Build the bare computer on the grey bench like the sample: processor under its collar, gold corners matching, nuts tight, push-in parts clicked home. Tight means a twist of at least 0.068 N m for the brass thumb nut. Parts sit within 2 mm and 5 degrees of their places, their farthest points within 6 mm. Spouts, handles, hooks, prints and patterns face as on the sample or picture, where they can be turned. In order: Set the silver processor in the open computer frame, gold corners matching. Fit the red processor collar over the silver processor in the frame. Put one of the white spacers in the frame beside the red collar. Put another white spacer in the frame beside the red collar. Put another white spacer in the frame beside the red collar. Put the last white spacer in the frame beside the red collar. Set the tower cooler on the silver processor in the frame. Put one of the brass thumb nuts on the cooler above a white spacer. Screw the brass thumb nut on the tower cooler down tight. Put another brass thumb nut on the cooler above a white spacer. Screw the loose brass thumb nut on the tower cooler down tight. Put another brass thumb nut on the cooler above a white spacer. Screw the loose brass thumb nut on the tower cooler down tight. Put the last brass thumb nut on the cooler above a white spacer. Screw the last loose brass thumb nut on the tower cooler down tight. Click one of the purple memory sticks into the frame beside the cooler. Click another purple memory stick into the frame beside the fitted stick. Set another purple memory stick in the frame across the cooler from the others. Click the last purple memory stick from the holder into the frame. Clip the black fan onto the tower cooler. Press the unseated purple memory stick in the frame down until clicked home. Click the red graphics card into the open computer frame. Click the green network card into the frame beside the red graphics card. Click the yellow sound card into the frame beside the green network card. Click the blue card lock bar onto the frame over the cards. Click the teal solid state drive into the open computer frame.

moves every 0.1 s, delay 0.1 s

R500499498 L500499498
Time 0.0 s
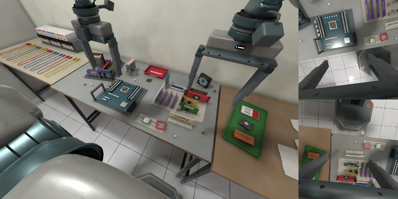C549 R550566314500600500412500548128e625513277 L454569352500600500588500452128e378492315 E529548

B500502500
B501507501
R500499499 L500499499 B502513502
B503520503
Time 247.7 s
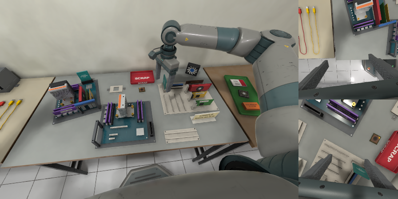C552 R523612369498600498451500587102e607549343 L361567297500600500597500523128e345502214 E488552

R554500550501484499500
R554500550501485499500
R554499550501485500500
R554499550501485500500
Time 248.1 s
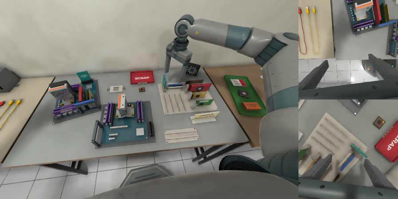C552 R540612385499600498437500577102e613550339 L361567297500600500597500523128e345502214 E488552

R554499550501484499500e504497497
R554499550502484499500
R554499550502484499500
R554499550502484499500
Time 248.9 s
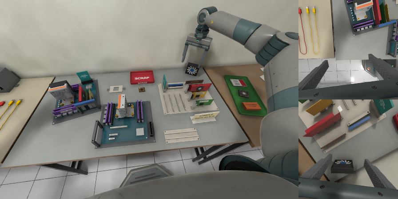C552 R574613418499600499414500551102e609549341 L361567297500600500597500523128e345502213 E488552

R518515517
R509509508502496499500
hold
hold
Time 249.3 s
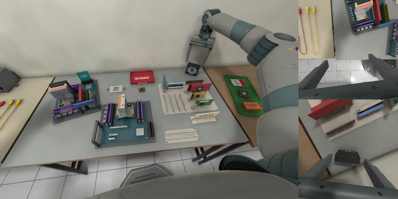C552 R580617424500600499410500544102e607551342 L361567297500600500597500523128e345502213 E488552

hold
hold
R501510499
R501520499
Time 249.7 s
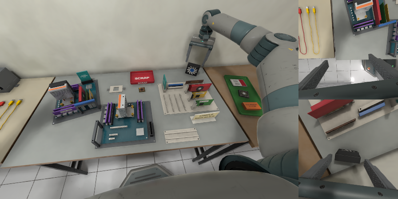C552 R581617424500600500410500544102e607551342 L361567297500600500597500523128e345502213 E488552

R501525498
R501523499
R501516499
R501509499
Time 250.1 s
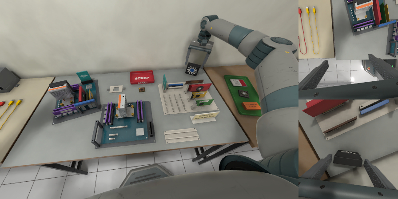C552 R581625424500600500410500544102e607555342 L361567297500600500597500523128e345502213 E488552

hold
hold
hold
R500499499500500500472
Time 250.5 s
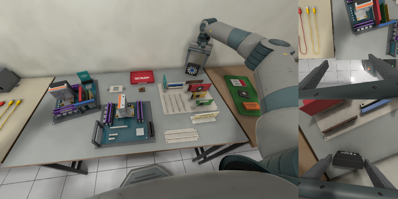C552 R581626424500600500410500544102e607556342 L361567297500600500597500523128e345502213 E488552

hold
hold
hold
R500497499
R500483498500502500500
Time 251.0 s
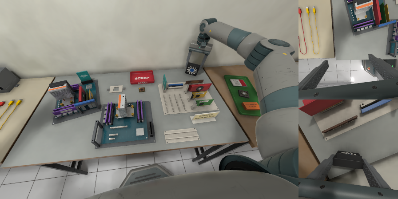C552 R581626424500600500410500544086e607555342 L361567297500600500597500523128e345502213 E488552

R499467497500505500500
R495449494500508500500
R489439490500510500500
R480438482500512500500
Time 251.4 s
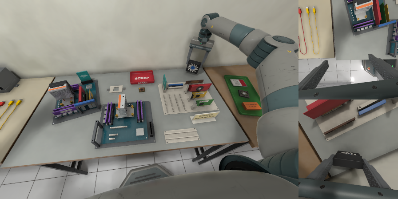C552 R580616423500600500413500549086e608549342 L361567297500600500597500523128e345502213 E488552

R471444474500513500500
R461458465500513500500
R454472459499513501500e505486497
R449485455499512501500
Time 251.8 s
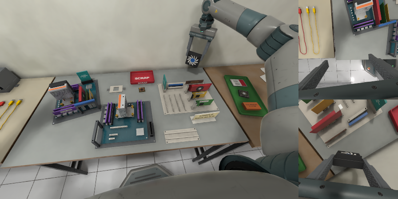C552 R570599415501600501421500561086e611543340 L361567297500600500597500523128e345502213 E488552

R446492453499512501500
R445498451499513501500
R444499451499513501500
R444500451499513501500
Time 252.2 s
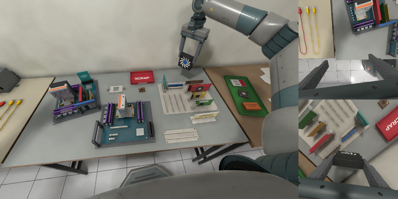C552 R553597401501600501430500572086e611542340 L361568297500600500597500523128e345502214 E488552

R444500451499513501500
R444501451499513501500
R445501451499512500500e478498511
R445500452499512500500e474494512
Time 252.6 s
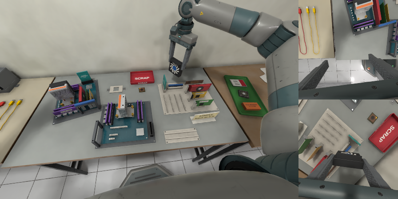C552 R535597385500600501441500581086e606542342 L361568297500600500597500523128e345502214 E488552

R445500452499512500500
R445499452499513501500
R445499452500513501500
R446499452500513501500
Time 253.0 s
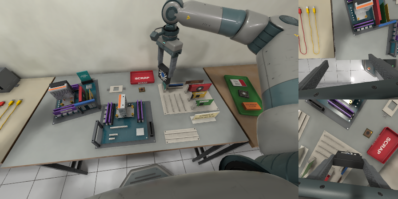C552 R517597370501600500453500588086e596539347 L361568297500600500597500523128e346502214 E488552

R446499451500513501500
R446499452499513501500
R446500452499513501500
R446503452499513500500
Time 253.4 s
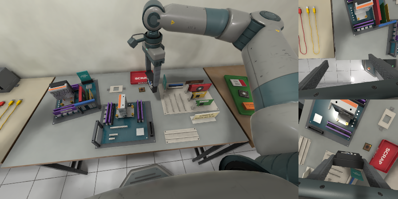C552 R499597355500600500466500594086e581538351 L361568297500600500597500523128e346502214 E488552

R447507453500513500500e443494508
R451517456500512500500
R456528461500512501500
R469536471500511501500
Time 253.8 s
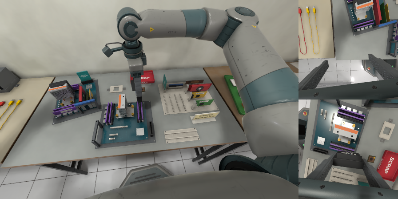C552 R482600341501600500480500598086e564537353 L361568297500600500597500523128e346502214 E488552

R481538482500509501500
R492527491500506501500
R497515495
hold
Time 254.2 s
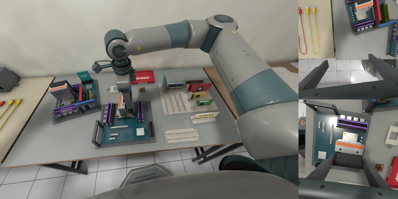C552 R476611335500600500490500599086e558543354 L361567297500600500597500523128e346502214 E488552

hold
hold
hold
R498500499
R496501499500500499500
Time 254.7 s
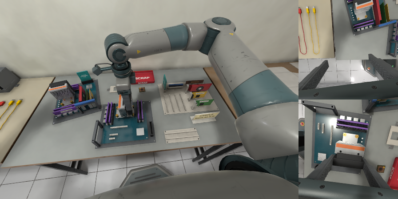C552 R475612335500600500490500600086e558543354 L361567297500600500597500523128e346502214 E488552

R495502498
R497503499
R499503499
R501503499
